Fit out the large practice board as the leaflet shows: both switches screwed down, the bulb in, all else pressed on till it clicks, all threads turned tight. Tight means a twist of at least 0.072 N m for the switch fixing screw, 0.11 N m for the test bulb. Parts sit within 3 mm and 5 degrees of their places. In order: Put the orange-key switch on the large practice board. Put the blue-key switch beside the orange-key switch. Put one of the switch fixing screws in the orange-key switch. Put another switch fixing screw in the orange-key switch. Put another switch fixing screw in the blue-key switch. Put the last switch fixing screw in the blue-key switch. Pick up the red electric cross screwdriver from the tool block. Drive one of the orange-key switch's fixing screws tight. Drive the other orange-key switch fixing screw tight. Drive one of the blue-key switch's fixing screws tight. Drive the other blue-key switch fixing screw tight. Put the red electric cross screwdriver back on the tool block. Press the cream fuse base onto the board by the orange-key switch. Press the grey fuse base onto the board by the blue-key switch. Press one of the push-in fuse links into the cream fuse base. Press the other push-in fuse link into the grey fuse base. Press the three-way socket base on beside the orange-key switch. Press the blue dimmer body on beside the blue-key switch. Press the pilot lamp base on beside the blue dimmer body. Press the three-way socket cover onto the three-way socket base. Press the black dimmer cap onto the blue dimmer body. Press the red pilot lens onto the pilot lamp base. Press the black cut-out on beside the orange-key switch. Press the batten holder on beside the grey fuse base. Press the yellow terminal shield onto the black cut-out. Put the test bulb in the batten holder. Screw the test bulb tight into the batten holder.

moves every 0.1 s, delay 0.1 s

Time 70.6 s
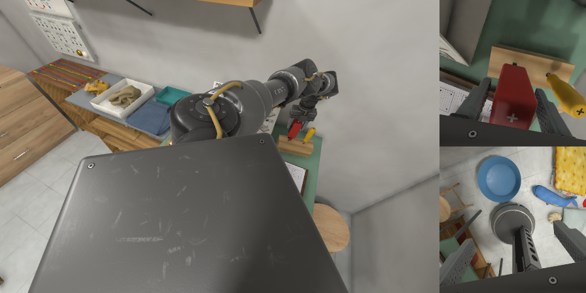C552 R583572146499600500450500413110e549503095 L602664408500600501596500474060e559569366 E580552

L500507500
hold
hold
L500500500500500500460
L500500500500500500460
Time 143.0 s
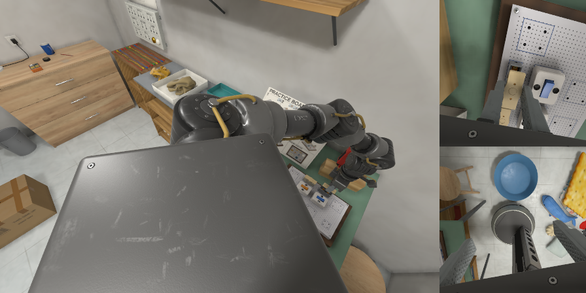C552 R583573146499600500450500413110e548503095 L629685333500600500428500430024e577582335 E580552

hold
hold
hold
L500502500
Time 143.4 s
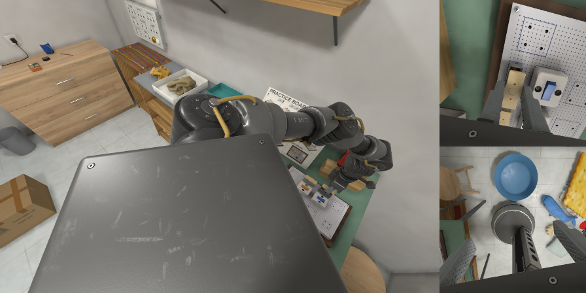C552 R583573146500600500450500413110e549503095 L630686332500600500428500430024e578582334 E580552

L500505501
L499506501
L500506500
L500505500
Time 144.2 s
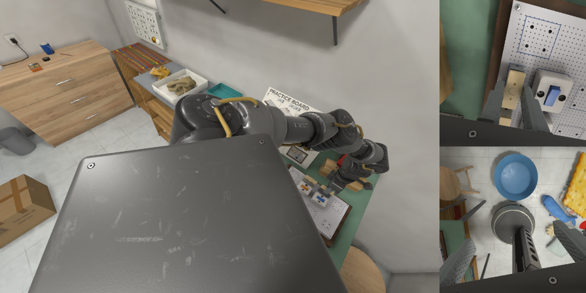C552 R583573146499600500450500413110e549503095 L630689333500600500428500430024e578585331 E580552

L500505500
L500506500
L500508500
L500510500
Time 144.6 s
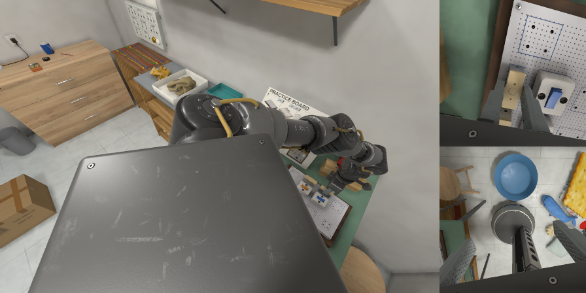C552 R583573146500600500450500413110e549503095 L630691333500600500429500430024e578587329 E580552

L500512500
L500514500
L500516500
L501501501
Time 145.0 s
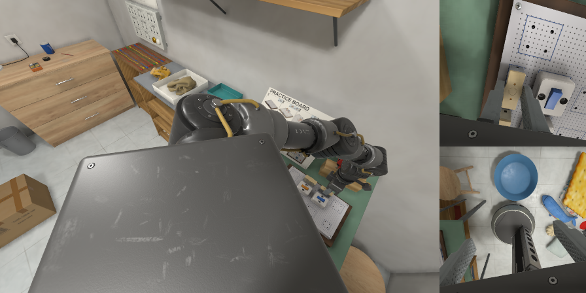C552 R583573147500600500450500413110e550503096 L631691333500600500429500430024e580588327 E580552

hold
hold
hold
hold
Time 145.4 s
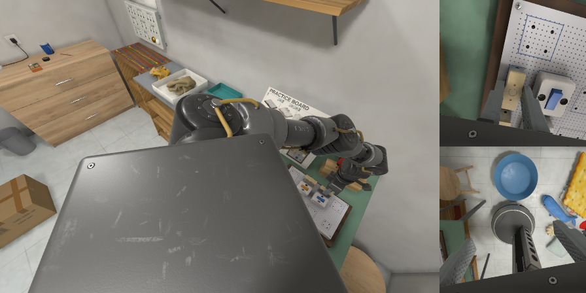C552 R583573146499600500450500413110e549503095 L629691332500600500429500430024e578587328 E580552

hold
L500499500
L500497500
L500497501500500500500
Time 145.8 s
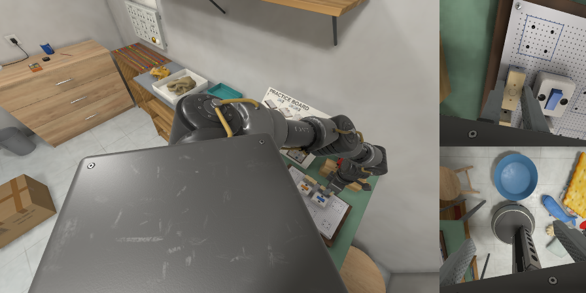C552 R583573146499600500450500413110e549503095 L630691333500600500429500430024e578587329 E580552

hold
hold
hold
L499499500
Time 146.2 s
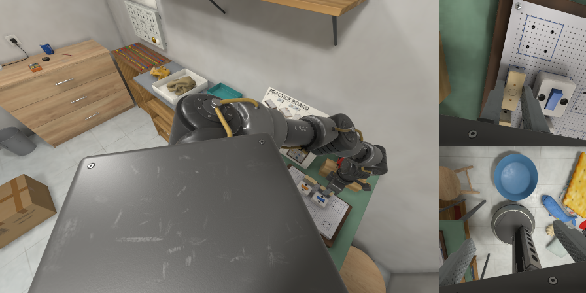C552 R583573146499600500450500413110e549503095 L629691333500600500429500430024e578587329 E580552

hold
hold
hold
L500500500
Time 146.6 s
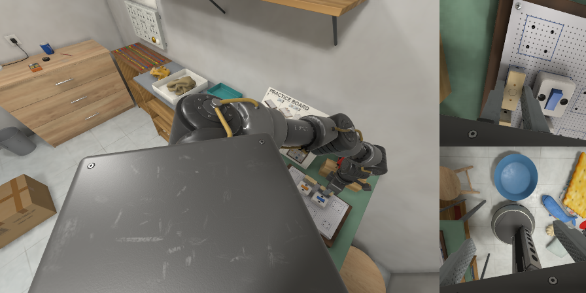C552 R583573146499600500450500413110e549503095 L629691333500600500429500430024e578587329 E580552

hold
hold
hold
L499500500500500500510
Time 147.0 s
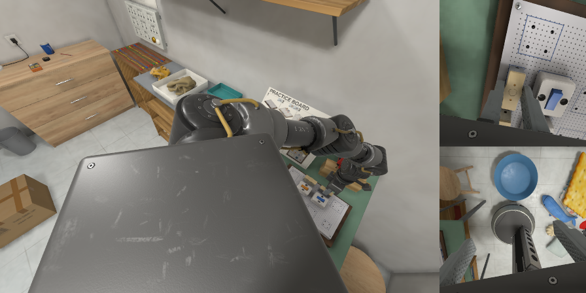C552 R583573146499600500450500413110e549503095 L630691333500600500429500430024e578587329 E580552

L499500500500500500506
hold
hold
L500499500
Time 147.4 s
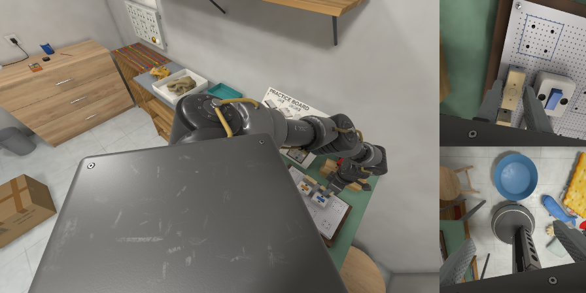C552 R583573146499600500450500413110e549503095 L629691333500600500429500430030e578587329 E580552

L499491501
L497478503500499500500
L485472514500492500500
L467477526500483500500
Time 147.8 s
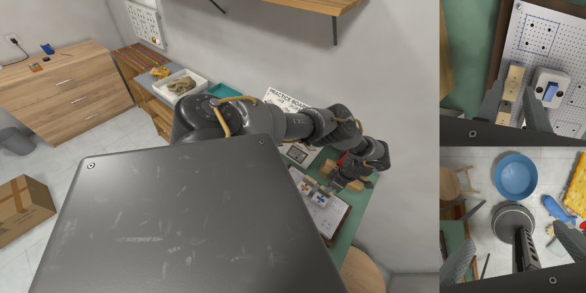C552 R583573146499600500450500413110e548503095 L628685334500600500430501429030e577583334 E580552

L454486536500477500500
L450495540499475500533
L450501540499474501500
L450502539500474501500
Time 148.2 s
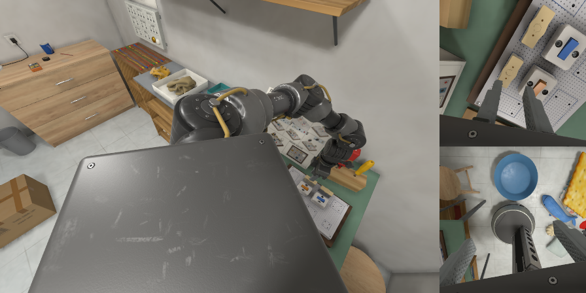C552 R583573146499600500450500413110e549503095 L610681348501600500457501410037e563578359 E580552

L451502539500474500500
L450502539500474500500
L449502540499473500500
L448502540499473501500
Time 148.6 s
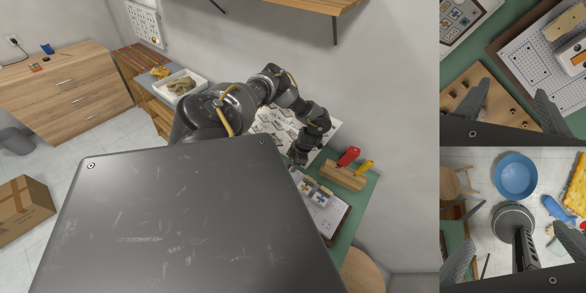C552 R583573146499600500450500413110e549503095 L589681365500600501494501400063e543577376 E580552

L449502540500474501500
L450502540500474500500
L451502539500474500500
L450503539500474500500
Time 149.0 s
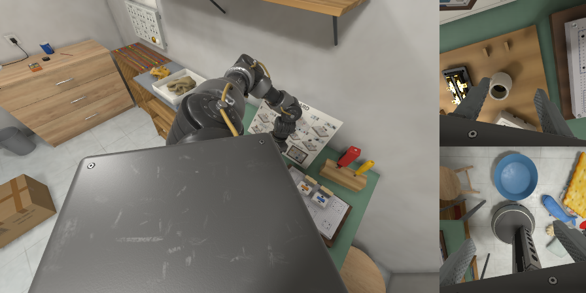C552 R583573146499600500450500413110e549503095 L568682382500600500533500405063e523575386 E580552

L454508537500476500500
L458516534500479500500
L470520524500485500500
L485521512500492500500
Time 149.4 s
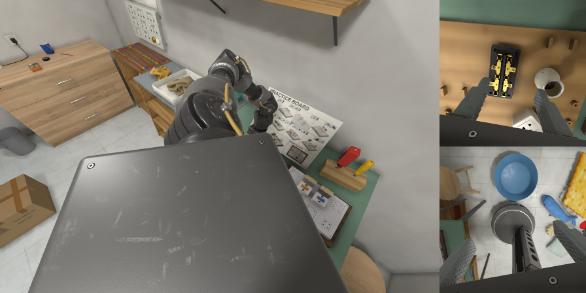C552 R583573146500600500450500413110e549503095 L550687397499600500562500421063e509573390 E580552

L495516503
hold
hold
hold
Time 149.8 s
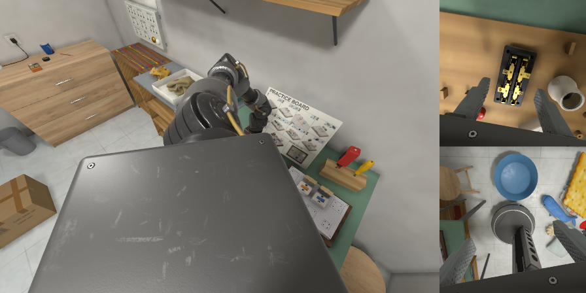C552 R583573146499600500450500413110e549503095 L547692398499600500565500424063e507576389 E580552

L500501500
L501508500e506502498
L501515500
L501517500
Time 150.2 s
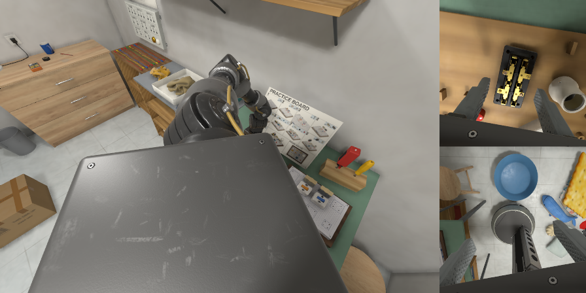C552 R583573146500600500450500413110e549503095 L548694398500600500565500424063e509576389 E580552

L499518500
L500514500
L499510499
L500504500
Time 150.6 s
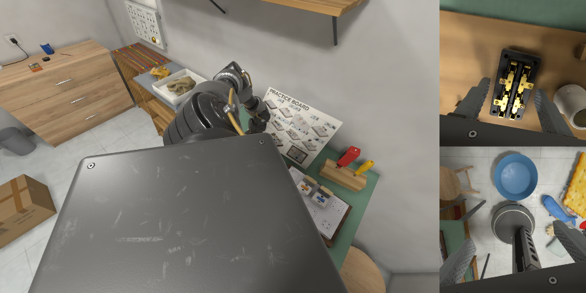C552 R583573146499600500450500413110e549503095 L547701398499600500565500424063e512581387 E580552

hold
hold
L500500500500500500460
L500500500500500500460
L500500500500500500460
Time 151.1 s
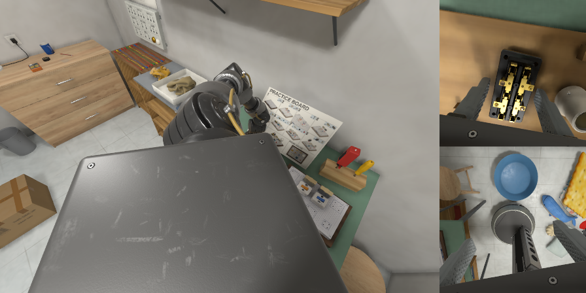C552 R583573146499600500450500413110e549503095 L547702398500600500565500424063e512582387 E580552

hold
L500500500500500500460
L500500500500500500490
L500500500500500500490
L500500500500500500490
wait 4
L500487500
L501472498500501500500
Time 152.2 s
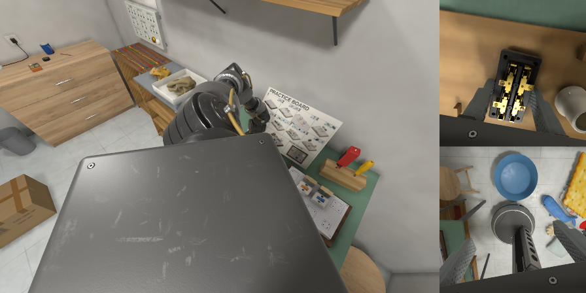C552 R583573146499600500450500413110e549503095 L547702398500600500565500424050e512582387 E580552

L504461492500505500500
L509458482500511500500
L517469468500520500500
L525483455500529500500
